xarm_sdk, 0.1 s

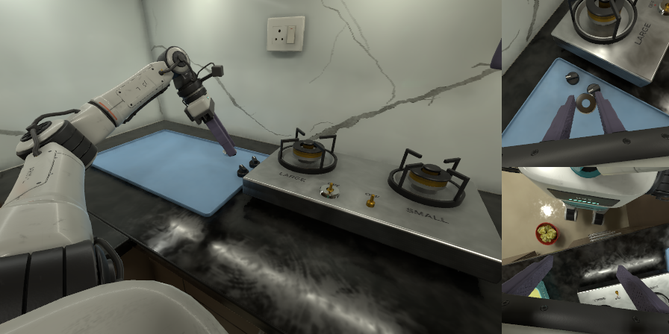R 304 27 353, 0 0 -100, 0 100 0, 128. L 434 597 86, 43 -23 -87, -48 -87 0, 41. Base. Head 54 29. Camera 124 73 353, 52 71 -48, 81 -59 0
right.set_servo_cartesian([304.1, 26.7, 353.2, 179.8, 0.0, 179.9])
right.set_gripper_position(850)
left.set_servo_cartesian([434.1, 596.6, 85.7, -179.9, -29.1, -29.1])
left.set_gripper_position(271)
base.move(0.0, 0.0, 0.0)
head.move(53.7, 28.7)

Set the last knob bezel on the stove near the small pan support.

right.set_servo_cartesian([304.0, 26.8, 353.2, 179.8, 0.1, 179.9])
left.set_servo_cartesian([431.2, 563.9, 121.7, -179.9, -29.1, -28.1])
left.set_gripper_position(9)
head.move(53.6, 28.7)
